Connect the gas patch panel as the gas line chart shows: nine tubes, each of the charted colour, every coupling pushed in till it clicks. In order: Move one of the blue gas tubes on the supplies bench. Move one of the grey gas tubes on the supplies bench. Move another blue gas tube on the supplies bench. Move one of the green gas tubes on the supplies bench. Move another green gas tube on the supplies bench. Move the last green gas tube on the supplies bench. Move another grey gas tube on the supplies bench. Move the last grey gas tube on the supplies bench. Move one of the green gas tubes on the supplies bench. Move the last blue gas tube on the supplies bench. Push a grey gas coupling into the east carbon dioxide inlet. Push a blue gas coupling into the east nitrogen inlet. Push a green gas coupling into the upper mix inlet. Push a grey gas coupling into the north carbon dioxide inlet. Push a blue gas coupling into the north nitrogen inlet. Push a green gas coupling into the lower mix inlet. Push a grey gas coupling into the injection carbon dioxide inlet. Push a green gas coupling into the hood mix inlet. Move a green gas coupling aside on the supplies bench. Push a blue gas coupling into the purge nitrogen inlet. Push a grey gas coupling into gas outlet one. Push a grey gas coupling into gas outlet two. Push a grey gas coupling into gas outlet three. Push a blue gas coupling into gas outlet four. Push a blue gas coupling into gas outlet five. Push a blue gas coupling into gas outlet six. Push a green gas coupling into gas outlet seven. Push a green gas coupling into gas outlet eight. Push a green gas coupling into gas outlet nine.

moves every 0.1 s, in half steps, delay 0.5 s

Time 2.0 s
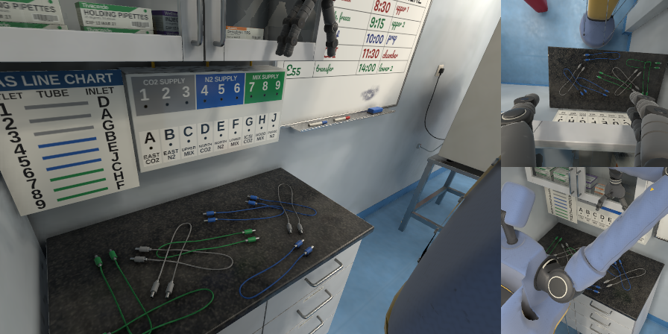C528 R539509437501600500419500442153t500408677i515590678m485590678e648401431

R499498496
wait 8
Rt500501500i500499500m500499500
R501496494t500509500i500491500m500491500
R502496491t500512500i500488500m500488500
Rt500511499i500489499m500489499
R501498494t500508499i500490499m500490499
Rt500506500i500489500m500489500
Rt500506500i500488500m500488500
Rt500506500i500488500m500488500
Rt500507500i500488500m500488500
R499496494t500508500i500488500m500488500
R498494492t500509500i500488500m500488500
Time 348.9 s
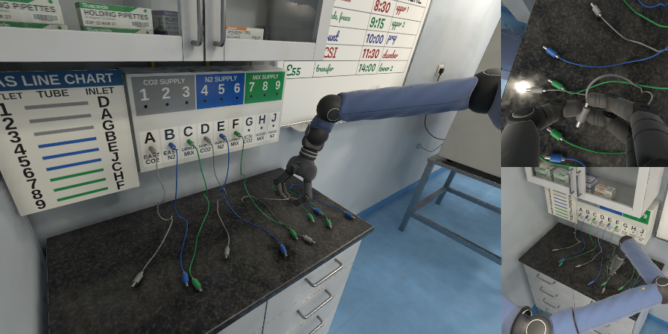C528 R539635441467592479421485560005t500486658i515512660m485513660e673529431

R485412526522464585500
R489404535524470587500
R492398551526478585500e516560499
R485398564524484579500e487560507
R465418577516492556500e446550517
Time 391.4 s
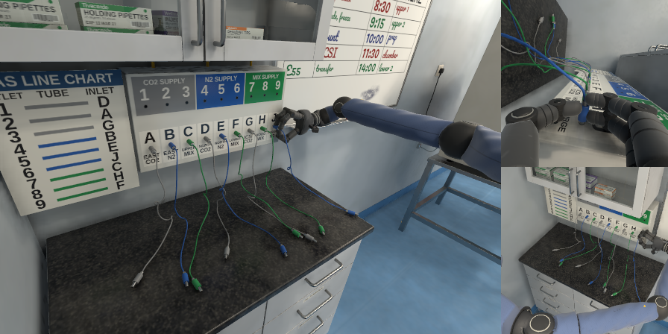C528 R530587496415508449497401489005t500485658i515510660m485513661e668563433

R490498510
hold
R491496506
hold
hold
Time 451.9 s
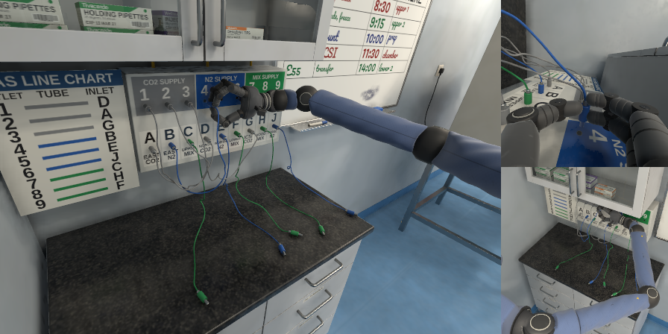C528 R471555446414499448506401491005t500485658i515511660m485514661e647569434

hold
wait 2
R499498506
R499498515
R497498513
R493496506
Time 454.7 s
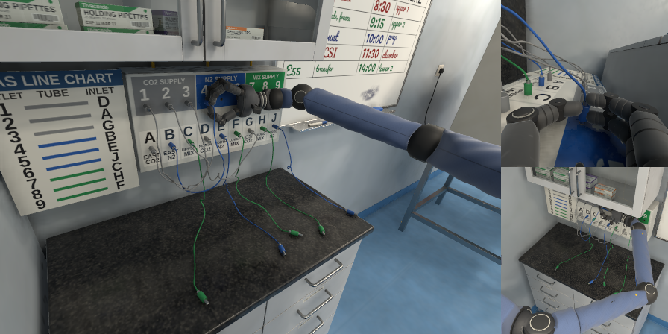C528 R468555451414499448506401491005t500485658i515511660m485514661e642568434

R491498508
hold
hold
R495496505t500517490i500487492m500486492
R496496503t500507495i500496496m500494496
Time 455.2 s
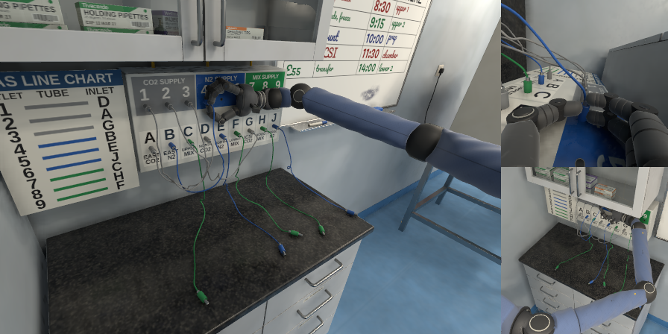C528 R467555452414499448506401491005t500485658i515511660m485513660e640567434

R498496500t500496499i500506499m500504499
R500496500500500500500t500492500i500510500m500508499
Rt500491502i500510501m500508500
R505496495t500494501m500507500
R516496497t500498500i500502500m500505501
R528496498
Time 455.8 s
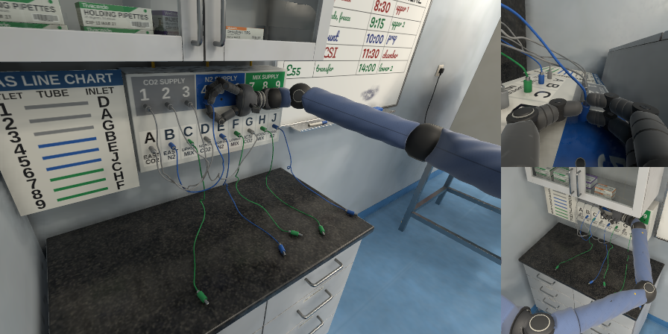C528 R467555453414499449506401491010t500483657i515514659m485516660e640567434

R543498491m500499500
R559500478t500501500
R573502456m500498500e583514495
R580506434
R583512416506498501500
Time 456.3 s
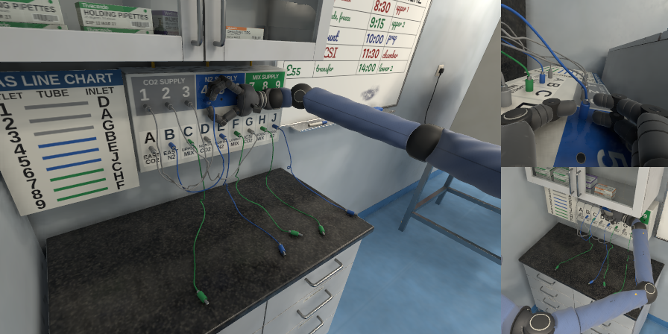C528 R469555453414499449506401491024t500476658i515522660m485524660e643568434

R579524400519498502500
R562544395544494503500
R542566397568490504500
R524580409583484505500e531438500
R516588421591478504500e511436502
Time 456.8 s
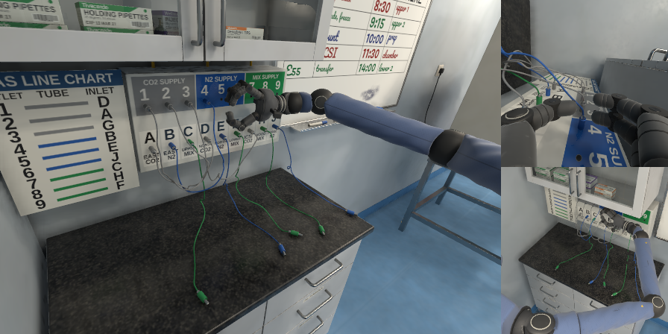C528 R488557442414500449506401490023t500477658i515522660m485522660e666572433

R515586436592472501500e491440506
R515586444590466500500e477440509
R519582453587458498500
R522578459585454495500
R528576468582448493500
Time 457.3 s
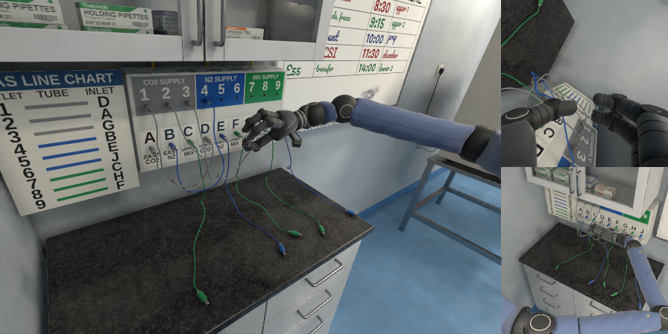C528 R500575418418525449516424437022t500477658i515522660m485522660e680562431

R531574471578444490500
R539568480573438487500
R543564483568434484500e431430504
R549560488563430481500e427426501
R553556491561426477500e420428498
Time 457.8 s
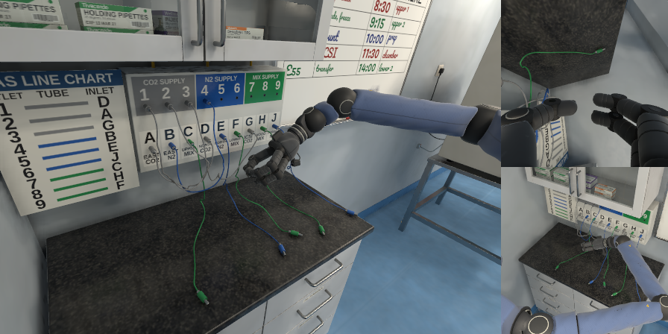C528 R506598407435561455548486413022t500477658i515522660m485522660e673547433

R558552496554424475500e417432495
R559548500549424470500
R556548505541428469500e407428486
R550546504531436471500e415428483
R535542503520456478500e434456487
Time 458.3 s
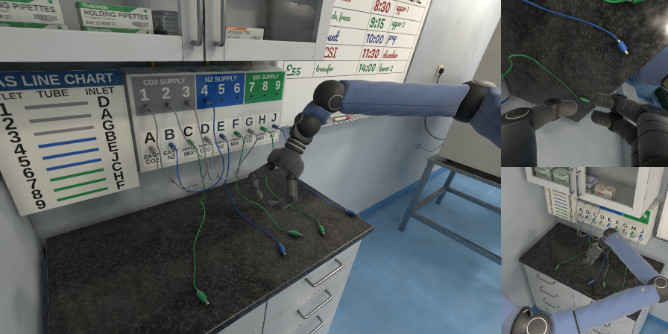C528 R519617405466589471589520460022t500477658i515522660m485522660e658530433

R520538500511476485500e454490495
R508526498505490493500
hold
hold
hold
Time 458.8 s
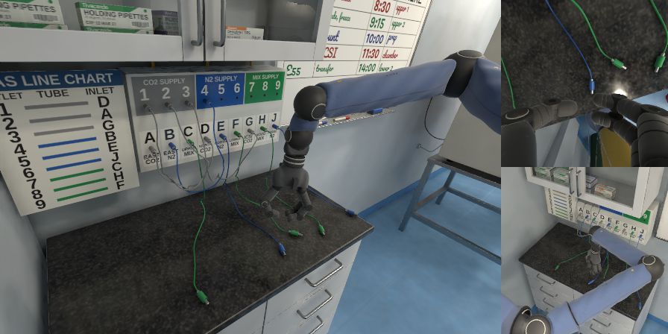C528 R534630407498600491598504521022t500477658i515522660m485522660e639514430

hold
hold
R499516496502498500500
R501538496
R501562496500496500500
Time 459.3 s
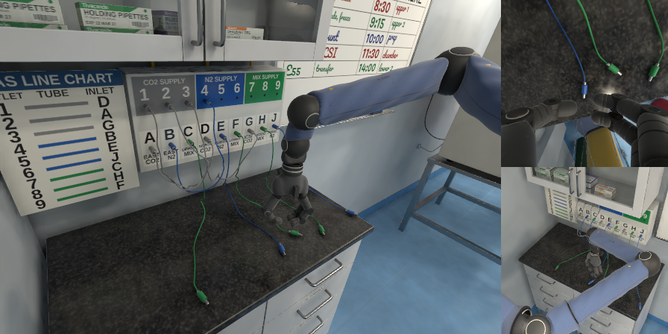C528 R535633408502600493597500525022t500477658i515522660m485522660e636515430

R502576498500496500500
R502580498e487544509
R500572498
R500556498500498502500
R502542498
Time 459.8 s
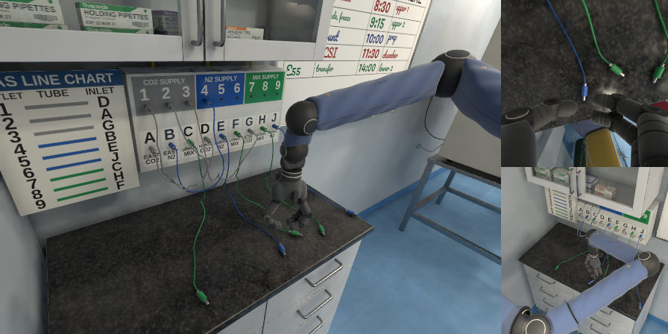C528 R535641407502600493596500527022t500477658i515522660m485522660e634519430

R502526498
R501514496
R499504496
hold
R500498498
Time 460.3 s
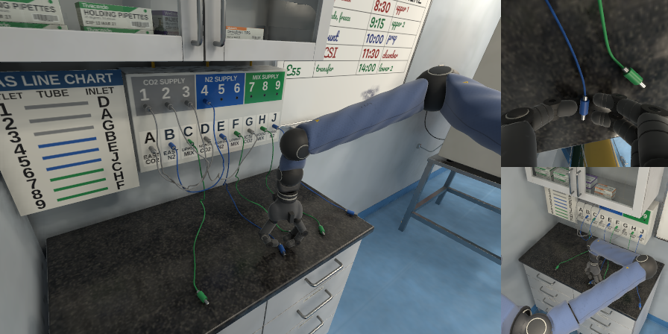C528 R535659407502600493596500529022t500477658i515522660m485522660e631528432

hold
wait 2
R498498500500504500500i500500501
R498498502500506500500t500503500i500496501m500496500
Rt500504500m500495500
Rt500504500i500495500m500495500
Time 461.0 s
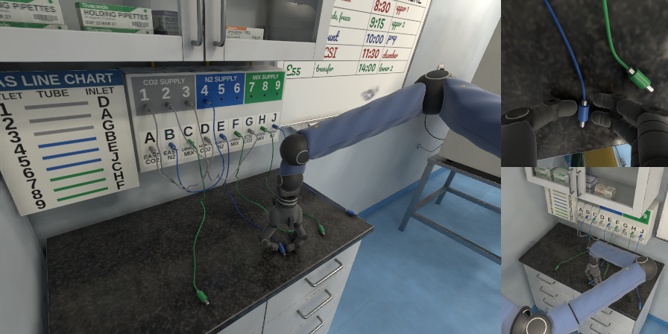C528 R535661407502600493596500529022t500477658i515522660m485522660e631530432

Rt500504500i500495500m500495500
Ri500495500m500495500
Rt500498500i500496500m500500499
Ri500495501m500501500
hold
Ri500495500
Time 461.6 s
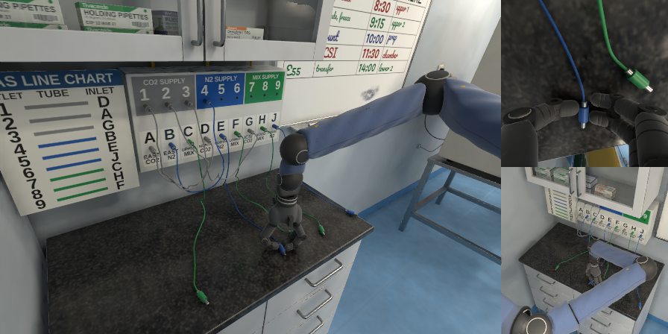C528 R535661408502600493596500526014t500481658i515517660m485517660e631530432

Rt500502500i500500499m500499500
Rt500509496i500495497m500494497
Rt500515492i500491494m500488494
Rt500515492i500489494m500488494
R500492498t500512494i500490495
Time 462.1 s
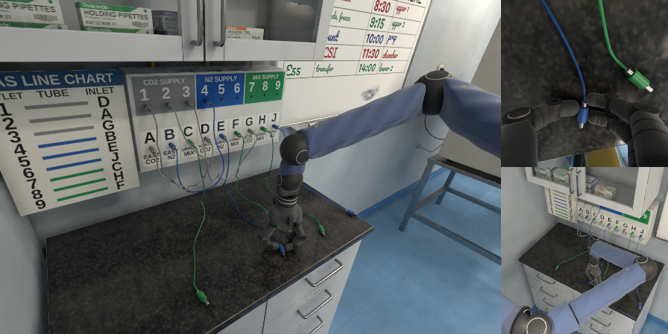C528 R535661408502600493596500526012t500480659i515511660m485516660e631530432

R500488498
R500476498500502500500t500512494m500489495
R501462496498506502500i500490495
R499440494495516507500e539482500
R499422494490528512500e564482501
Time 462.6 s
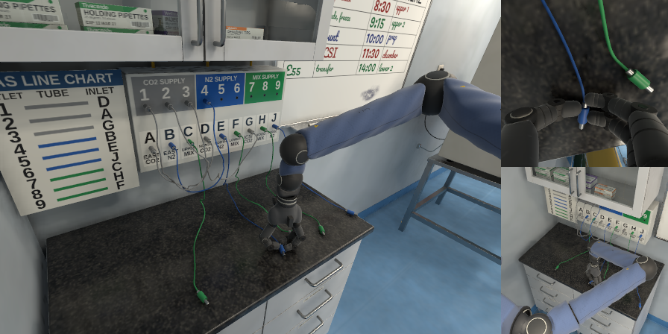C528 R535661408502600493596500526005t500484657i515509659m485514659e631530432

R496394491479546519500e600490502
R496372493470562524500t500514493i500488494m500487494e637504500
R498362492462570526500t500515491i500487493m500486493e646514495
R499362496456570525500t500517490i500485492m500484492e643526489
R496362499450570523500t500518489i500484491m500483491e634532485
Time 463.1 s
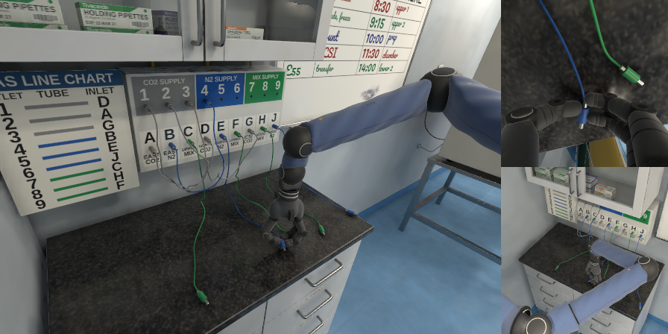C528 R535652408498600491598504518005t500484658i515509660m485514660e639526432

R494362501445570520500e623536481
R489364506438568517500t500517490i500486492m500485492e604536479
R484368510431564514500t500515492i500488493m500487493
R475376517427562511500t500512493i500490494m500488494
R470386521422558510500t500510494i500491495m500490495
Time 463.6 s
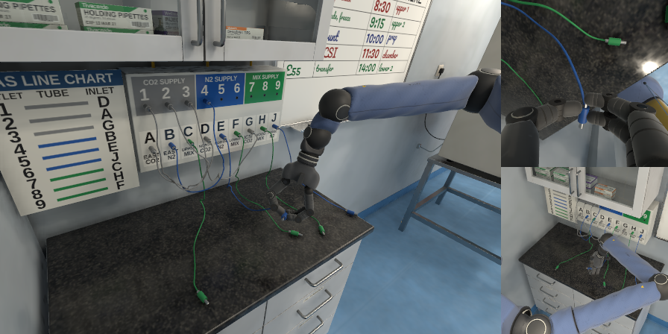C528 R533619406467590472589520459004t500485658i515508660m485514660e673528431

R462398526418552507500t500508496i500493496m500492496
R459410531415546505500t500506497i500495497m500494497e527552494
R452422536411542502500t500504498i500497498m500496498e512548498
R449432541408536500500
R445440548406528499500
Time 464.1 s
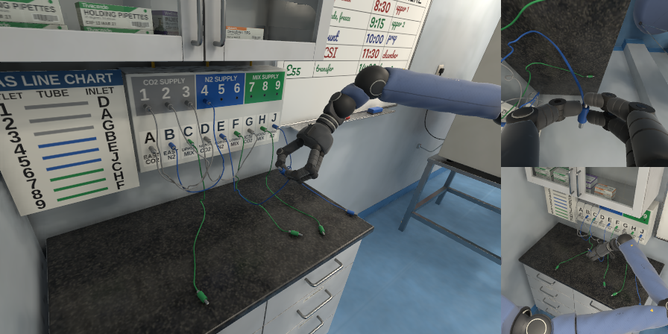C528 R528585409437564456548487413004t500485658i515508660m485514661e693537427

R441446559408522499500m500495498
R434452577414516497500
R425462591426510499500
R417482601451506500500e401548524
R412498600478504502500e394522522
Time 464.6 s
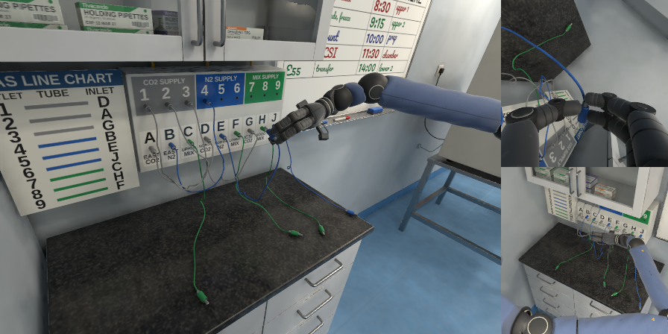C528 R515563418419528448514424436006t500484659i515509661m485514661e693549428

R424502585
R438504566
R459500547
R473500530500502500500
R487500515
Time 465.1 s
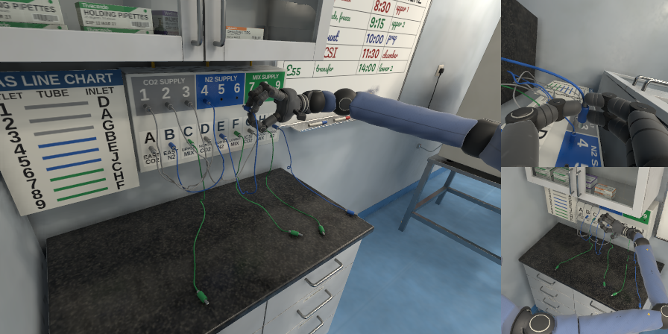C528 R496553440415501447505401490006t500484659i515509661m485514661e672560433

hold
R497498496500502500500
hold
hold
R501498504502500502500
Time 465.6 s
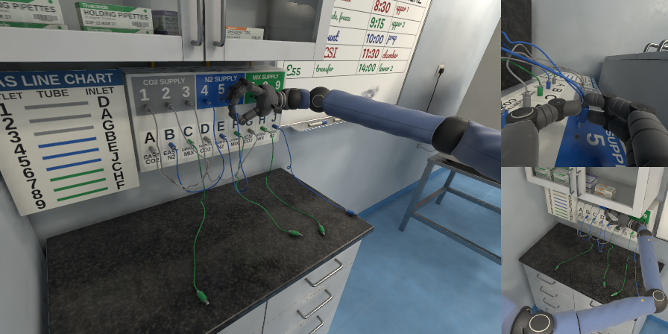C528 R484554455415499447507401491006t500484659i515509661m485514661e658560434

R500498510505500503500
R496498511
R491498506
R490496502
R492496500
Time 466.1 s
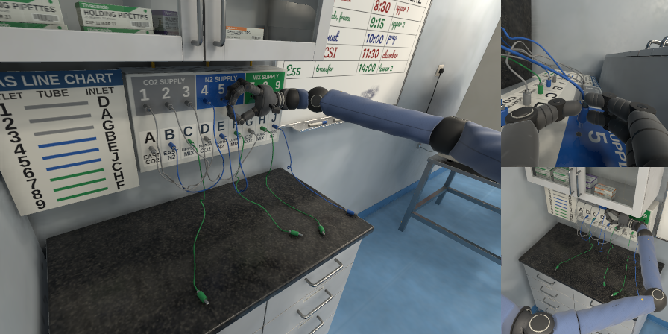C528 R483554455415499448507401491006t500484659i515509661m485514661e658560434

R491496498
R493496497
R494496501
R496496503
R496498503t500506497i500495497m500494497
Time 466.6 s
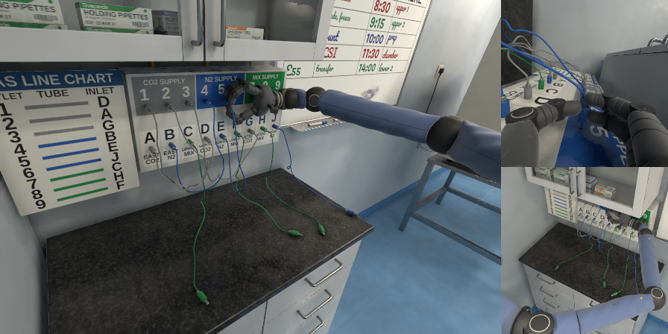C528 R482555458415499448508401489006t500484659i515509661m485514661e655560435

R497498505i500494497
Rt500507497
Rm500493497
Rt500508496i500493496
hold
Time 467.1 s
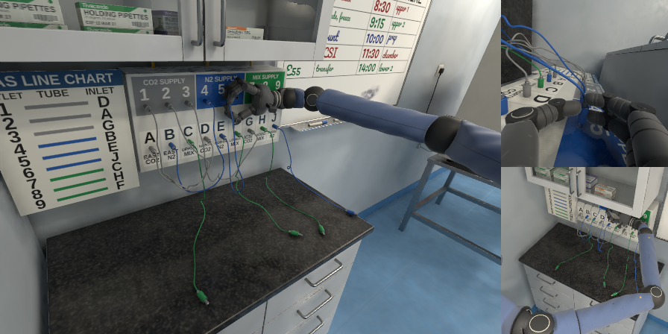C528 R481555459414499448508401489006t500484659i515509661m485514661e654560435

hold
R496496501t500506497i500495497m500494497
R493496506t500504498i500496498m500495498
R491496508
R490496510
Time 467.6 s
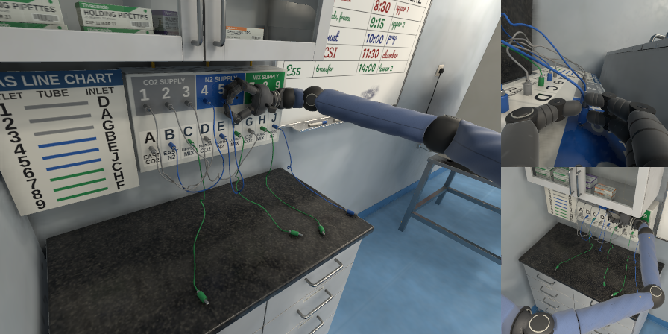C528 R481555459414499448508401489005t500484659i515509661m485514661e653560435

R491498514t500506497i500494497m500494497
R489498515
R490498512t500505498i500494497m500496498
hold
hold
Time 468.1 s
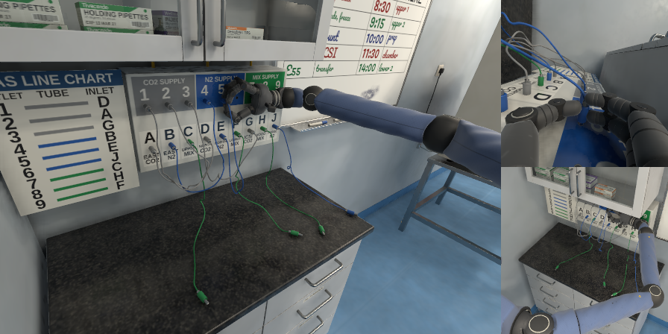C528 R480554460415499448508401489006t500484659i515510661m485514661e652560435

Rt500506497i500492497m500495498
hold
Rt500507496i500491496
R496498499
R501496496t500508495m500494497
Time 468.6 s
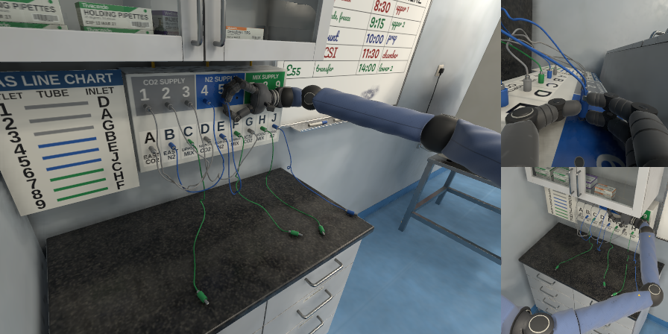C528 R480554462415499448508401489007t500483660i515511662m485513660e650560435

R501496494
Rt500509495i500490496m500493497
hold
Rt500510494i500489495m500492496
hold
R497496496t500512493i500489494
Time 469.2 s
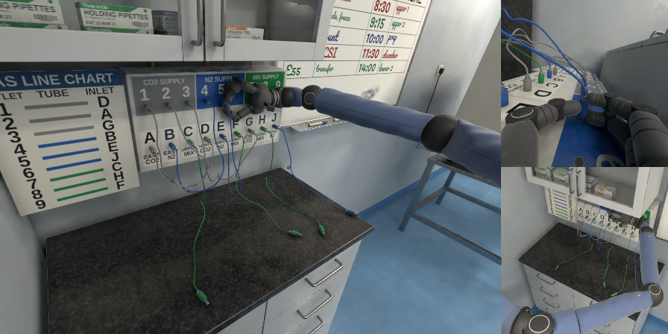C528 R480554462415499448508401489006t500483660i515511661m485513660e651560435

Rt500509495i500491496m500494497
Rt500503499i500497499m500498499
Rt500499500i500501500m500501500
Rt500498500i500502500m500502500
R497498496t500496500i500503500m500504500
Rt500495500i500504500m500505500
Rt500493499i500512499m500508500
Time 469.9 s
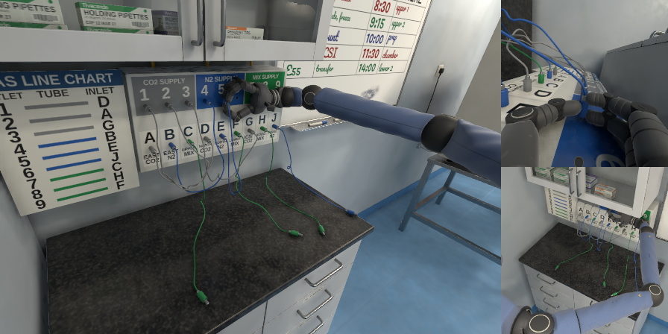C528 R480554462415499448508401489006t500483660i515511662m485513661e651560435

Rt500497499i500512499m500506500
Ri500507499
Ri500501500
Rt500501500i500498500
R502496491498502498500
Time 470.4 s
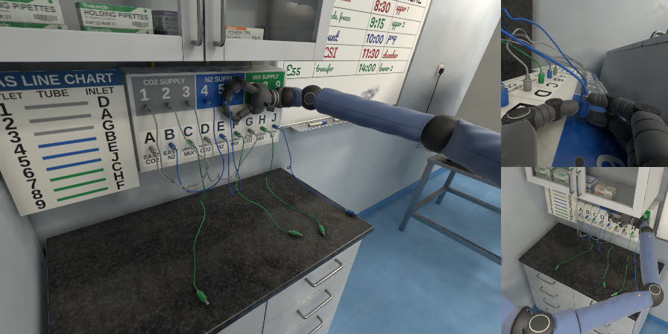C528 R479555462415499448508401489018t500477660i515517661m485518661e651560435

R503494487495504497500
R503494485493504495500i500499500
R503494487493502495500
R500496490495502497500
hold
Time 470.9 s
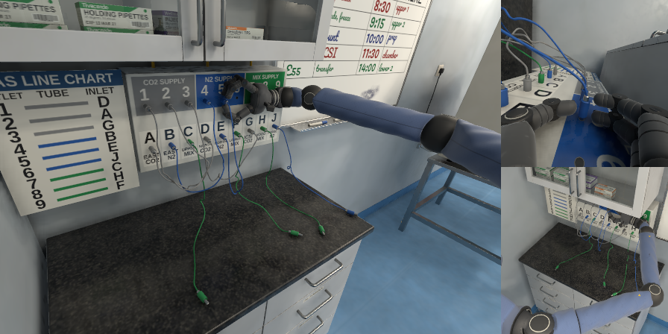C528 R479554461414499449507401490023t500477659i515523660m485522661e652560435

hold
Rt500504500i500496500m500495500
Rt500505500i500495500m500494500
Ri500495500
Rt500499500i500495500m500494500
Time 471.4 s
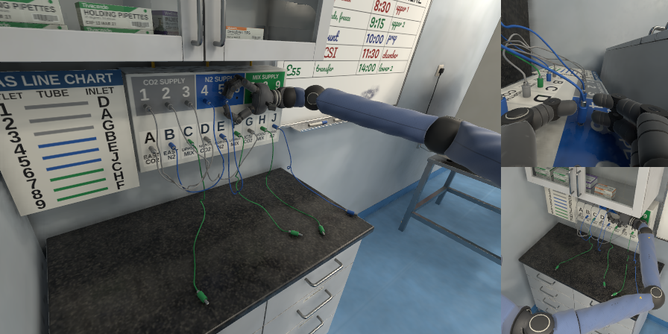C528 R480554459413499451504400494023t500477659i515522660m485522661e654561435

Ri500495500m500494500
Ri500495500m500494500
Ri500495500m500500499
Ri500495500
Rt500502500i500498500m500498499
Rt500509496i500496497m500492497
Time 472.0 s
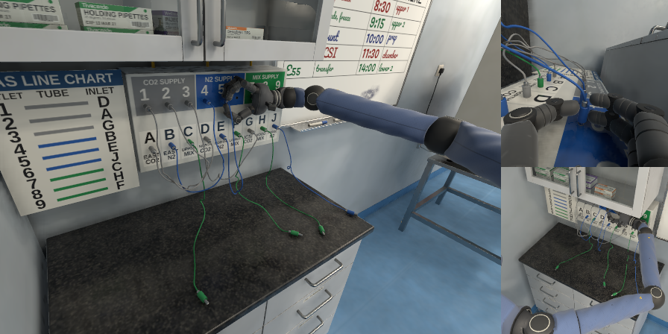C528 R480554459413499451504400494013t500480659i515515660m485515661e654561435

Rt500515492i500491494m500487494
Rt500518490i500488493m500484492
Rt500518490i500487493m500483491
Rt500518489i500487492m500482490
Rt500518489i500486492
